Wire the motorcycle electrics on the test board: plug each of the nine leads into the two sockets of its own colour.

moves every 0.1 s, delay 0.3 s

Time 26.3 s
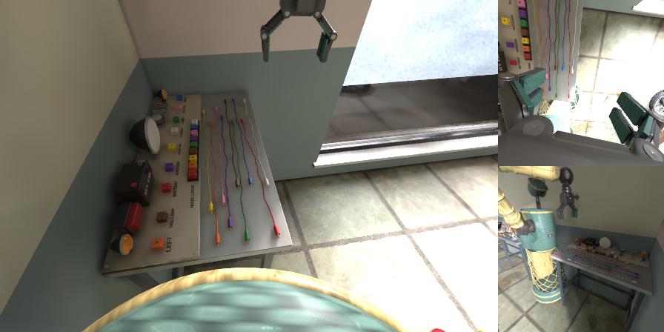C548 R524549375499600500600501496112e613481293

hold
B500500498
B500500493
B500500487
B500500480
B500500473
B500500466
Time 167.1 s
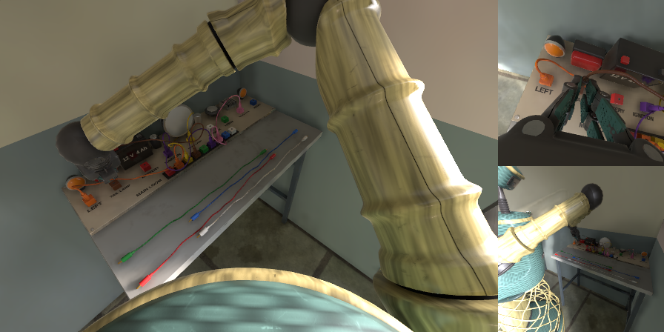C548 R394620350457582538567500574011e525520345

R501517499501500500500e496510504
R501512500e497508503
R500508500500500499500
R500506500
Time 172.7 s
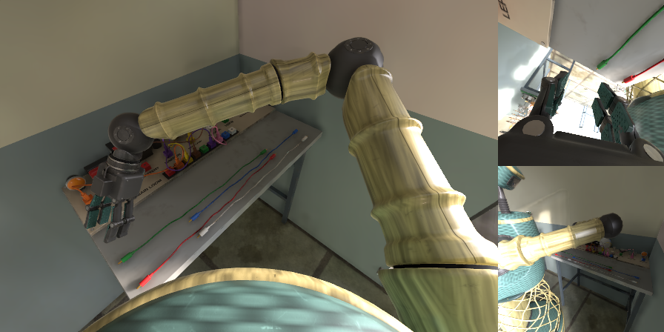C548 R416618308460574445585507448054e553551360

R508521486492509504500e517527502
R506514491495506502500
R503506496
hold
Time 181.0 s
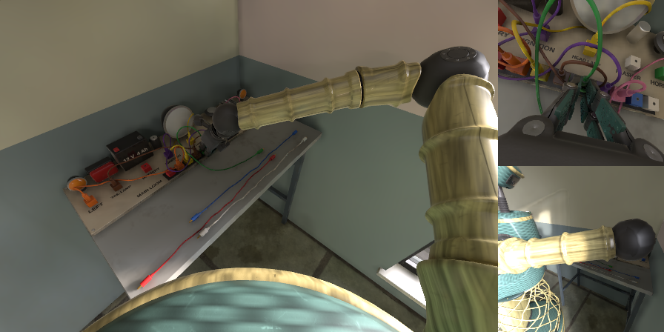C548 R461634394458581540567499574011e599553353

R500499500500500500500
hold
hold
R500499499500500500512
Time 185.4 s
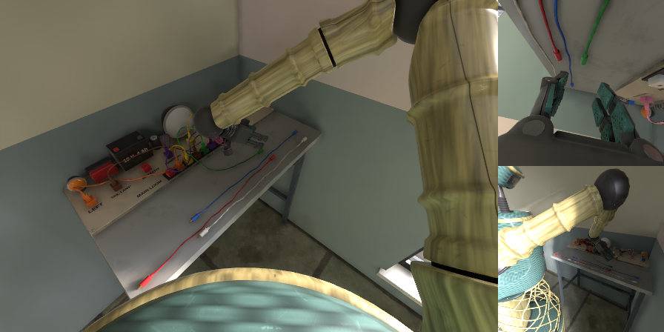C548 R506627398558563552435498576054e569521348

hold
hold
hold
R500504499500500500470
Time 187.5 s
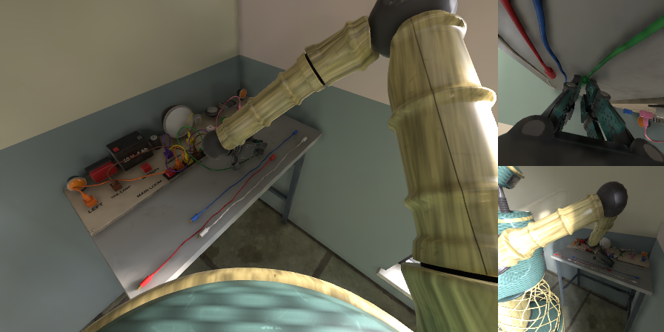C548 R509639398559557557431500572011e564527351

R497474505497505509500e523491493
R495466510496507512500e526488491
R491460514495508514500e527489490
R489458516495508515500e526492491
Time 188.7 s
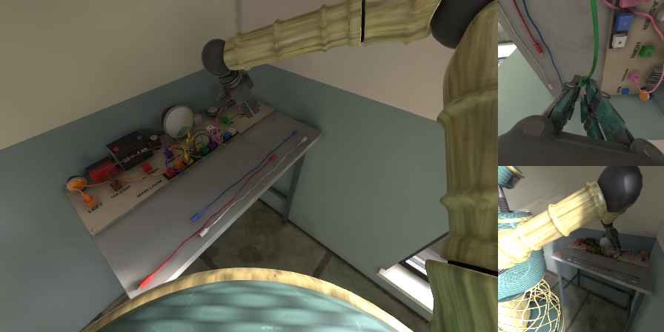C548 R500605413534588533457484589011e586522345

R487500522496507517500
R487500522496507517500
R486500522495508517500
R487502522495508517500e505526508
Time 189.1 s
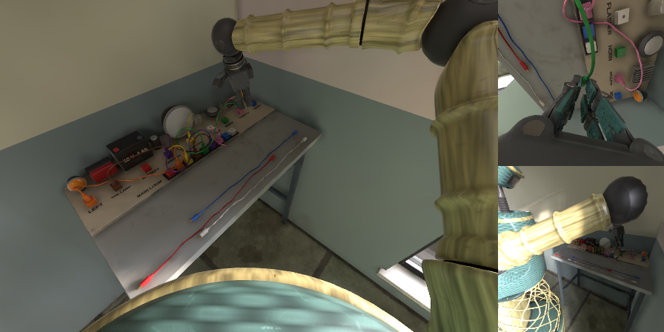C548 R495603422514596522473482594011e589530348

R487502521496508517500e505527508
R487502520496508517500
R486502519496508517500
R486504519496509517500
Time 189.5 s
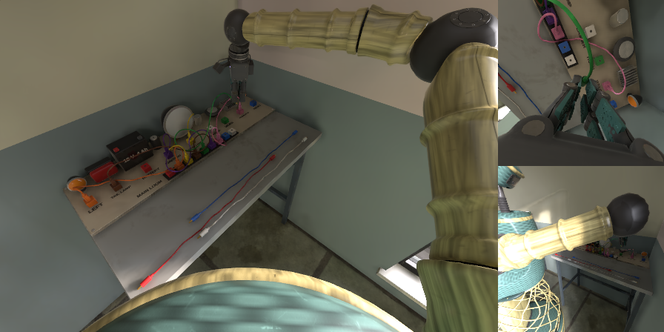C548 R489603432491598515488484598011e590540351

R488511516496509517500
R490518511496508516500e510532504
R491528506497507514500e512535503
R492534503497507512500e511532502
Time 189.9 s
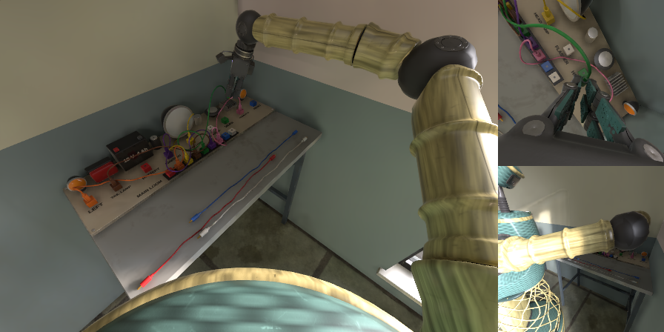C548 R484604441468594511505490599011e591550354

R493531501498505510500e511528500
R495523500499504507500e508521500
R497512499500502504500
R499503499
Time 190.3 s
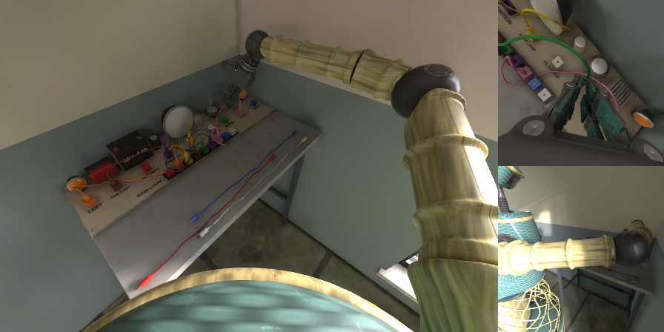C548 R480613445451587511516497599011e595563355

R500500499500500500500
hold
hold
hold
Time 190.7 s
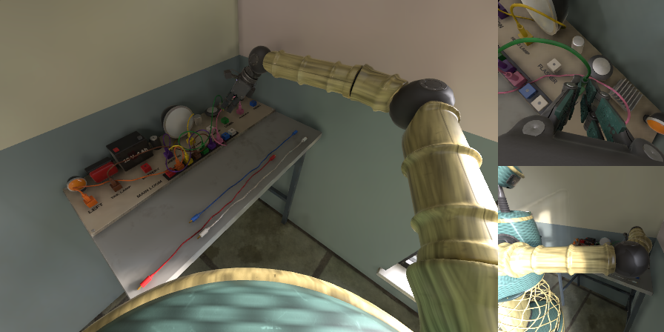C548 R478621445444582512521500598011e598570355

hold
R499499499
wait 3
R500507500
R501514500500500501500
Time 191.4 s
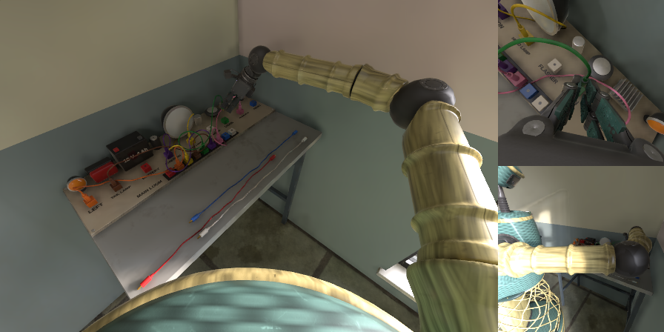C548 R478621445444582512521500598011e598569355

R501519500
R501520500501500501500
R500516500501500501500
R500512500e500510501
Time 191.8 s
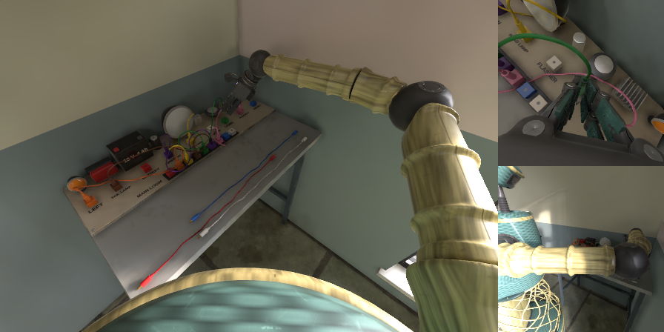C548 R479625445444582512521500598011e598571355

R500509500
R500506499500500499500
R499503499
hold
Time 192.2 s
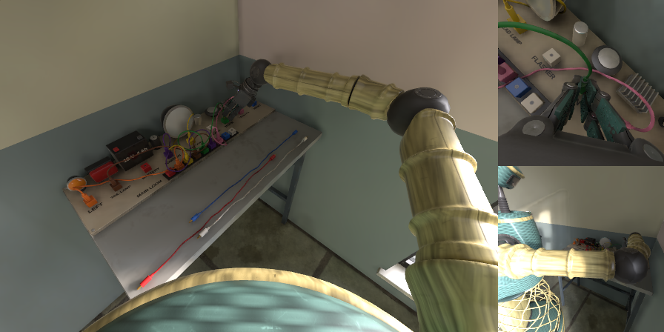C548 R479631445443581513521500598011e599574355

R499501499499500500500
hold
hold
R499504499500500499500
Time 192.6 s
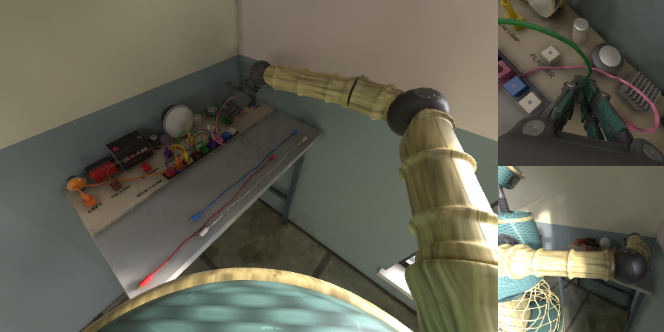C548 R479632445443581513521499598011e599575355

R500507499
R500510499499500498500
R500510499
hold
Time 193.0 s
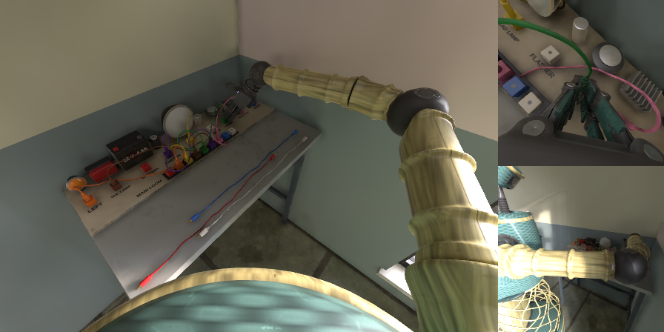C548 R479632445443581513522499598011e599575355

hold
R500504499499499499500
R500500499499499500500
R500499499
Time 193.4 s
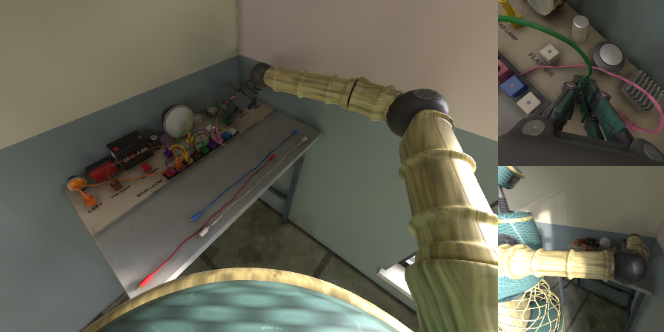C548 R479634446443581514522499598011e599575356

hold
hold
R499499499500500500512
hold
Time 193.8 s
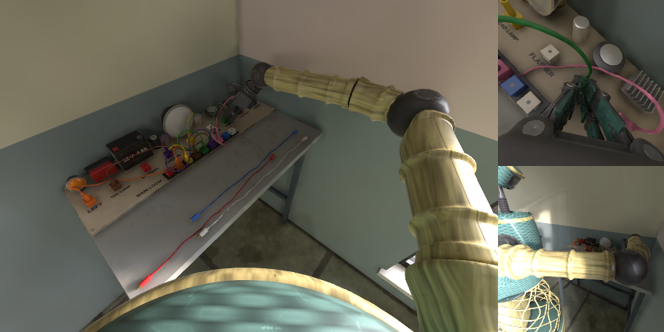C548 R479633445442581513521500598011e599575355

hold
R500499500
R503495499
R508488498e508496497
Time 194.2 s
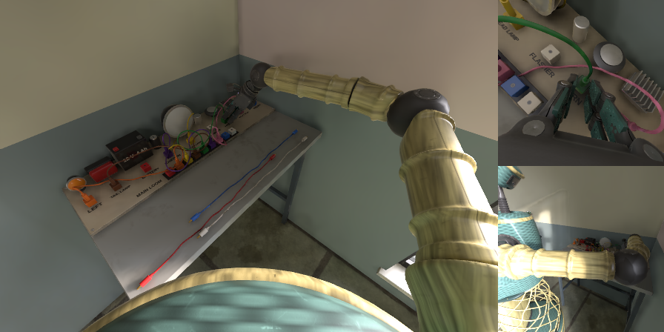C548 R479633445442581513522500598023e599575355

R515478497500499498500e510490496
R522469496500497496500e512481494
R526462496501496493500e513474492
R528459496503494490500e509470493
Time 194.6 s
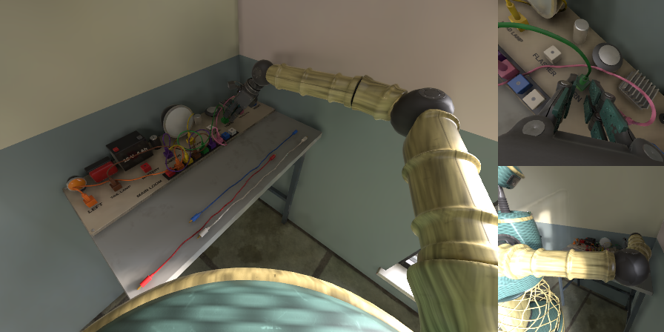C548 R481630445443581513521500598023e601575355

R528465496504492487531e504468494
R526479496504491485500e500472495
R524491496504491484500e497476497
R522499496504491483500e496480497
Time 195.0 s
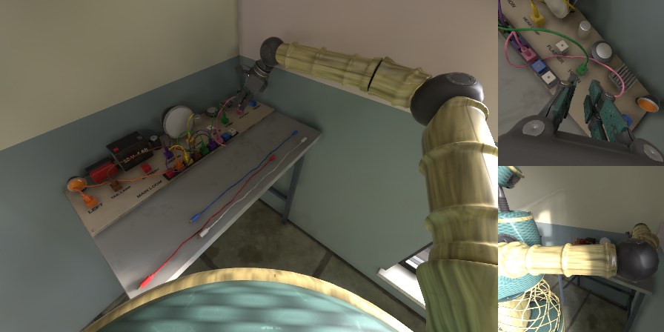C548 R492616443450586512515495599023e606565352

R522502496505491482500e496481497
R521504496506491482500e496484498
R522504496506492483500e497483497
R522505496505492483500e497482496
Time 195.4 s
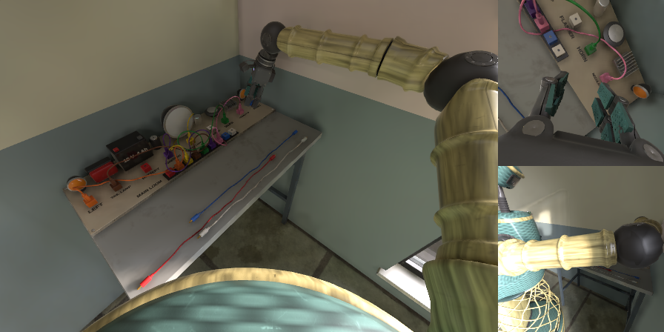C548 R504610441472595512498486599054e606554350

R522504495505491483500e497482496
R521504495506491483500e497484497
R521505495506492482500e498486496
R521505495505492483500e497485496
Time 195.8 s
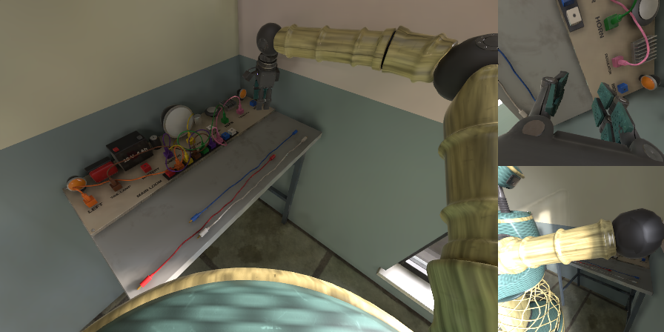C548 R513612439495598519481481596054e605546348

R521506494505492483500e498486496
R520505494506492483500e498487496
R520505494505492483500e498488496
R520505494505492483500e497488496
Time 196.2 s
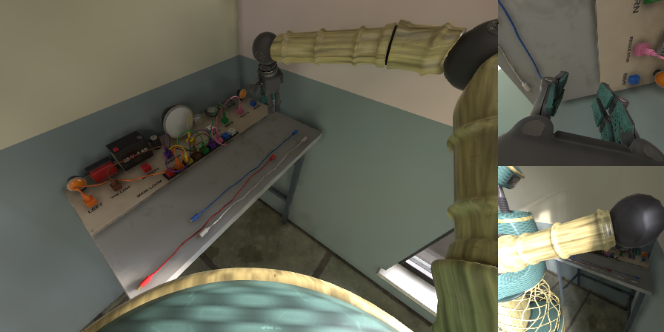C548 R523615437517595528464480591054e605540346

R519505494506492483500e497488496
R518506493506491483500e497489497
R518507493505491484500e498490497
R518509494505491484500e497493498
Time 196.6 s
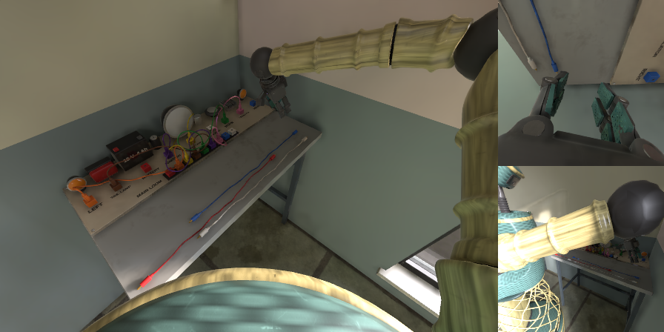C548 R532617434536585539448484584054e604534344

R519514494505492484500e498496499
R520522493505492485500e499501501
R518525493505493488500e500504502
R515522494504494491500e500505502
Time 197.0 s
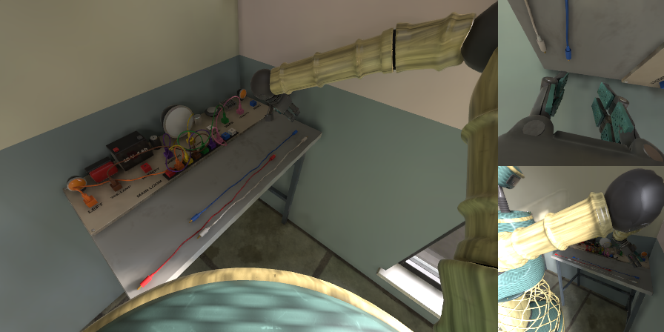C548 R540621431549570551434492574054e604530342

R509514496502496494500
R503506498
hold
hold
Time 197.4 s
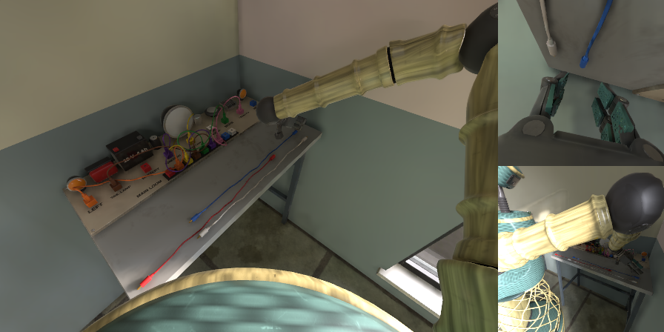C548 R548631429554558561426499567054e603531343

hold
R501504499500500500470
R502509499
R502513499
R501513499500501500500e500509504
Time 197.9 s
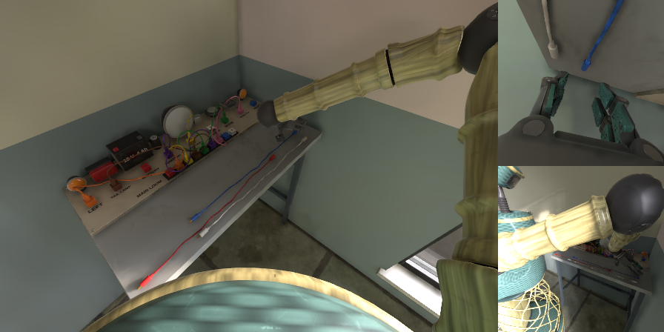C548 R548632428555557561425500567054e603532343

R500511499
R500509500
R500506500
hold
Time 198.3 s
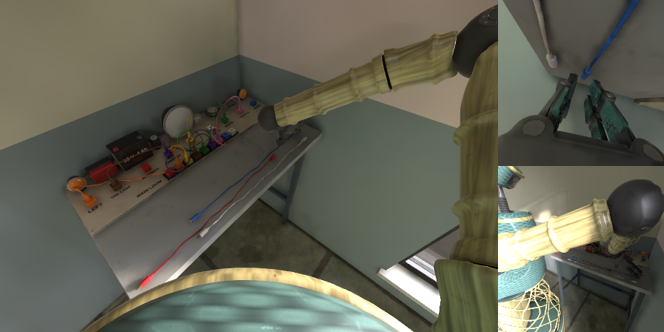C548 R549636428555557561426500567024e603534345

R500502500
hold
R500502500500500500476
hold
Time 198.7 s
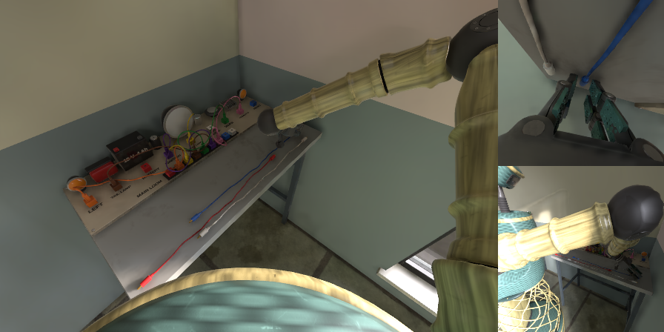C548 R549639428555557561426500567024e602536346

hold
hold
hold
hold
hold
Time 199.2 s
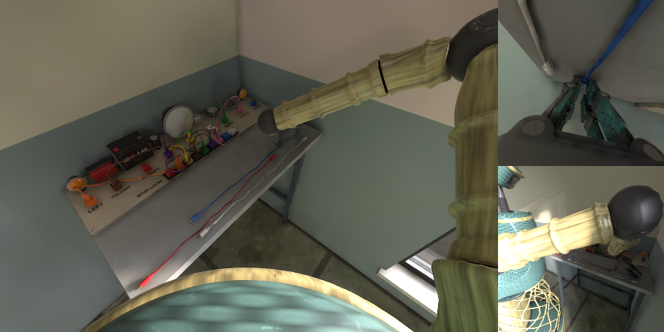C548 R549639428555557561426500567011e602536346

hold
R500495501499502502500
R499486502497504504500e505495496
R496474503496507507500e507492494
R493468503495510510500e506491494
R489465505495512512500e503491495
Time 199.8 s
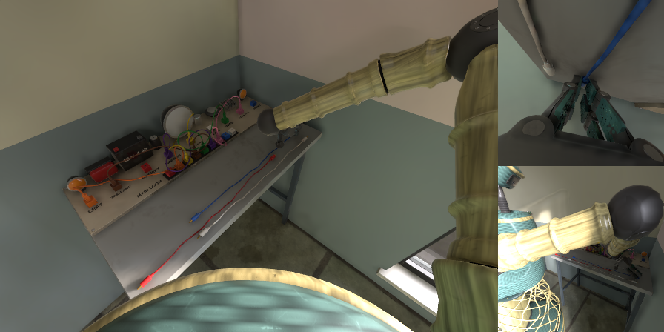C548 R549639428555558560427499568011e602535345

R487464507495513513500e500492496
R486463507495513513500e499493497
R486462506496513513500e499494498
R485465505496513513500e498496499
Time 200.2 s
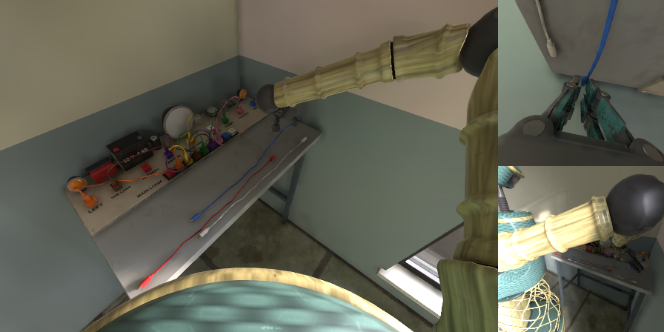C548 R546626430554569548437495578011e605532343

R483471503496512514500
R479481499497512514500
R475489495497513514500
R471495492497513514500e496507505
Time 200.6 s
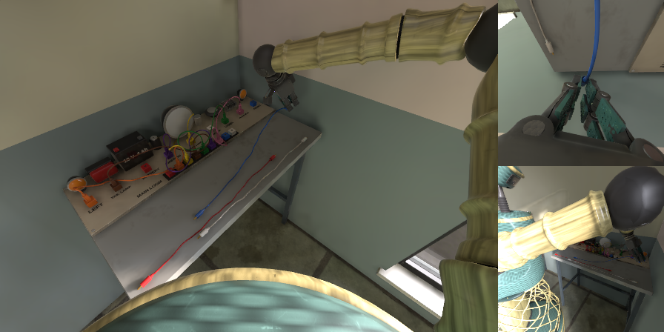C548 R540610432546583533456489589011e604529342

R470498491498512514500e499510505
R471499490498512515500e501509504
R471499490499513515500e502509503
R471499489499513515500
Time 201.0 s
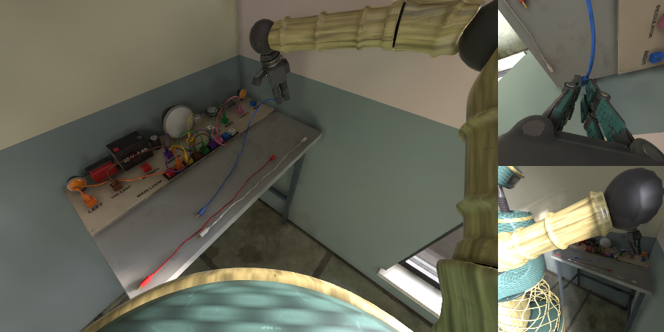C548 R529604431532592521477486596011e602530343

R471500489499512515500
R471500489500512515500
R470501488501513515500e507510501
R470501487501513515500
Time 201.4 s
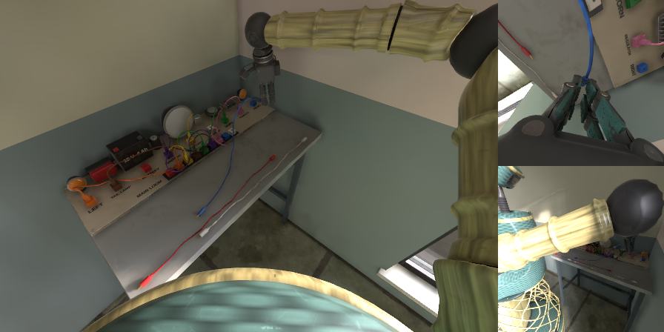C548 R516603426514598515499485599011e602534345

R471501488501512515500
R472501487501512515500
R472501487502512515500e509508499
R471502487503512515500e509509499
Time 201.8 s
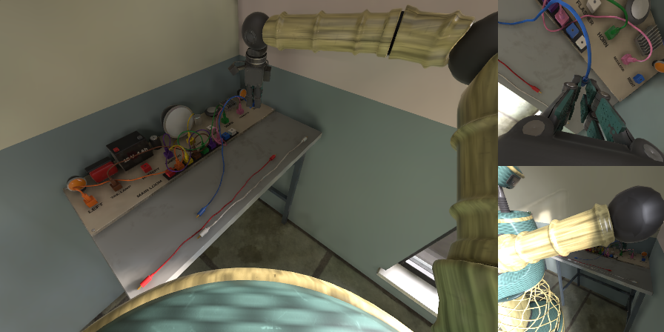C548 R505603422498599514519486597011e605537345

R472504487503513515500e508507499
R476509490503513514500e508508499
R480517493504512514500e508511500
R486528498504511513500e510517501
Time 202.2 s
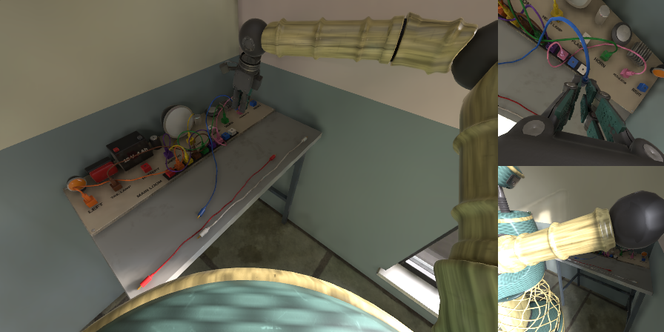C548 R492603417479596519539490592011e607539345

R492534502504511512500e509520502
R495531502504509510500e509518501
R496522501503506507500
R498512500
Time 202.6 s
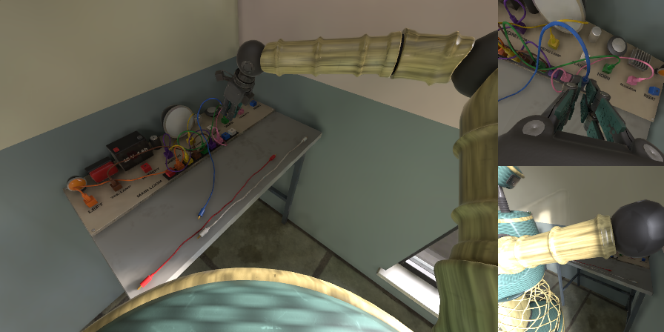C548 R481611413463588530559497581011e610544345

R499504500501501501500
R500500500
hold
hold
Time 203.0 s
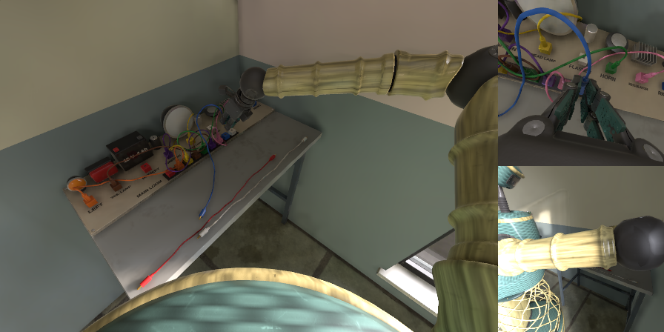C548 R480621414457582538567501574011e612550345

hold
R500507500
R501515500500500501500
R501519500e502512502
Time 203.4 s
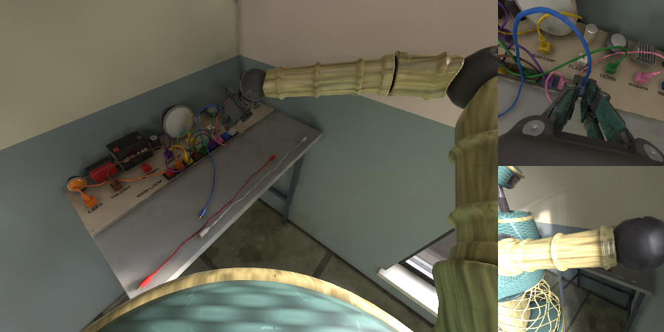C548 R480621414457582538567501574011e613550345

R501520500e503513502
R501516500
R500512500
R499509500
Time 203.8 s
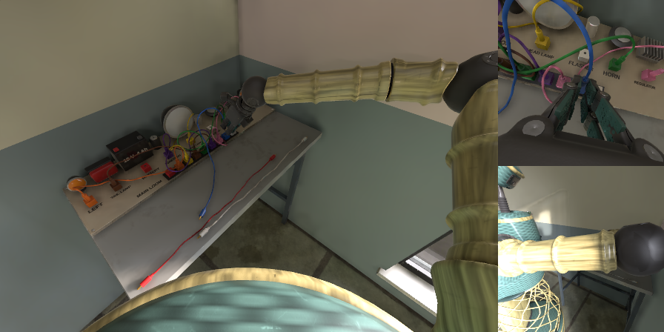C548 R480627414456582538567501574011e613552346

R499506500
R500503499499500500500
hold
hold
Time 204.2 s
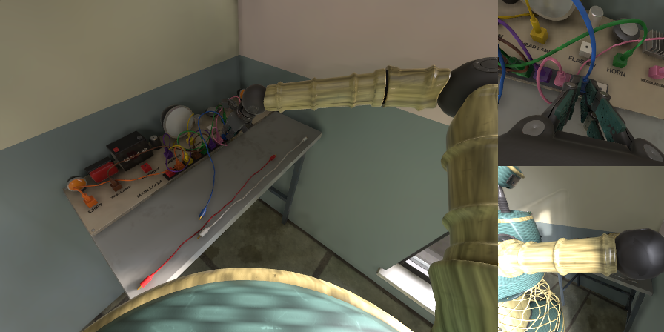C548 R480632415456581538567501574011e613556347

hold
hold
hold
hold
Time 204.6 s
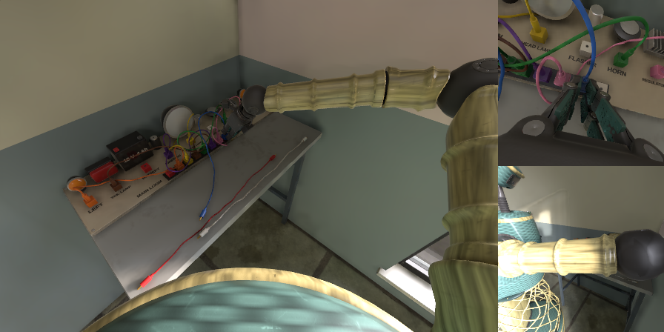C548 R480633415456581538567502574011e613556347

hold
hold
hold
hold
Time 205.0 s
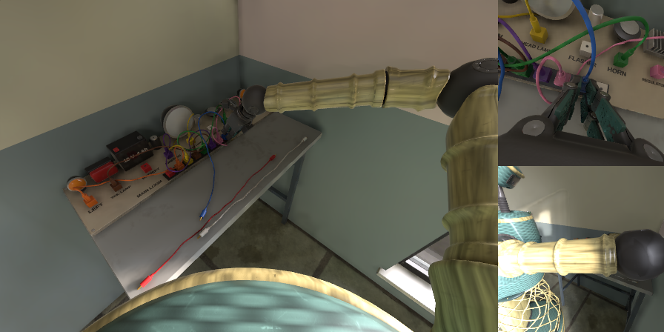C548 R480633415456581538567502574011e613556347

hold
hold
hold
hold
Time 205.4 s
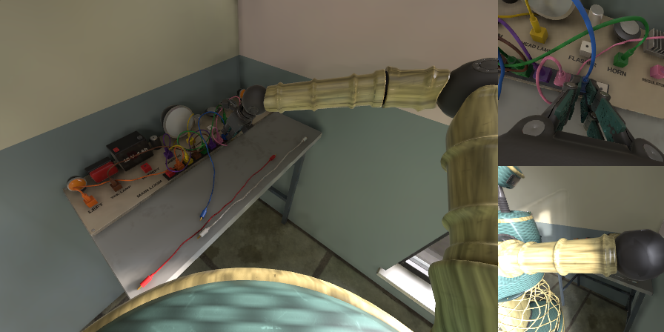C548 R480633415456581538567502574011e613556347

hold
hold
R500504499499500499500
R500508499499500498500
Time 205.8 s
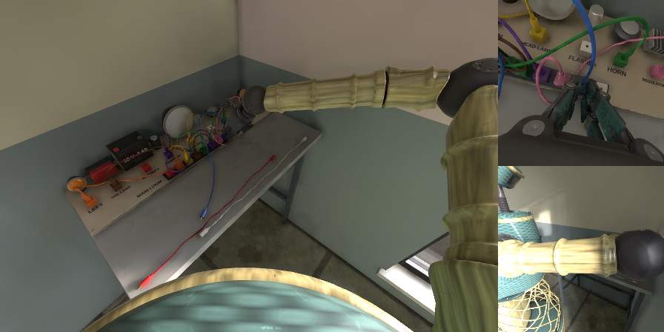C548 R480633415456581538567502574011e613556347

R500510499
R500509499498500498500
R500509499
hold
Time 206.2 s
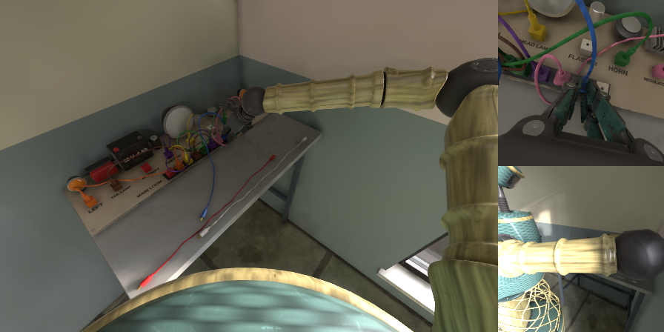C548 R480634415457582538567501574011e612556347

hold
hold
hold
R500504499499499499500e500505501
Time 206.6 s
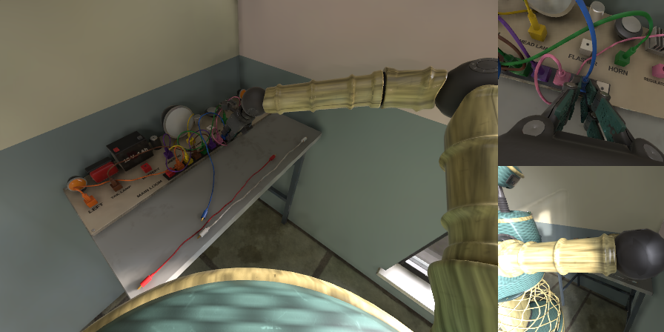C548 R480634415457582538567501574011e612556348

R500500499500499500500
R500499499
R500499499500500500500
hold
hold
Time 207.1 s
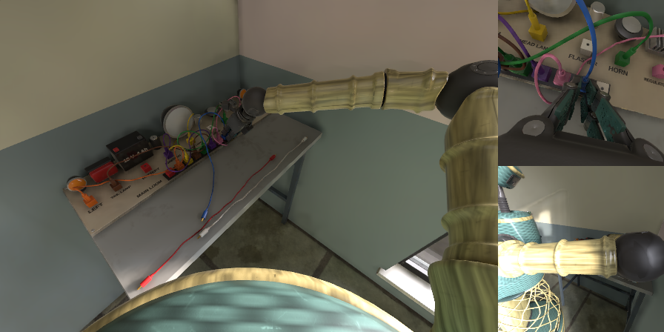C548 R480634414456581538567501574011e613557347

R500499499500500500512
hold
hold
hold
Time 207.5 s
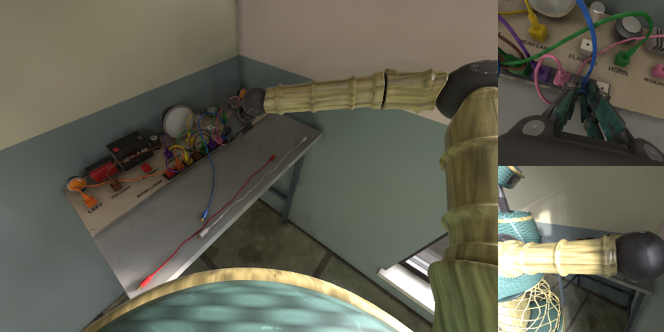C548 R480634414456581538567501574011e613557347

R502496499
R506488495
R511478489499501499500
R516467484497502498500e514480487
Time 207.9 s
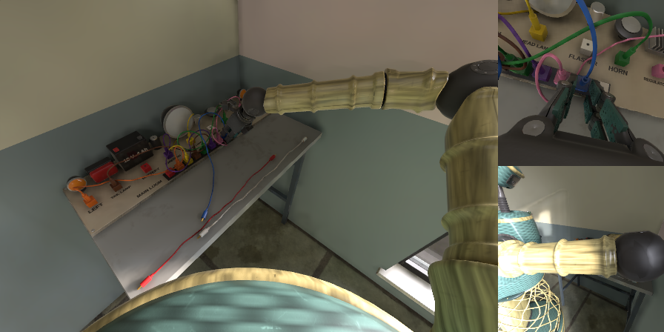C548 R480634414456581538567501574023e613557347

R518461482493504497500e513477486
R518460479490506496500e510474486
R514466476487508495531e503475490
R505478474485509494500e493480497
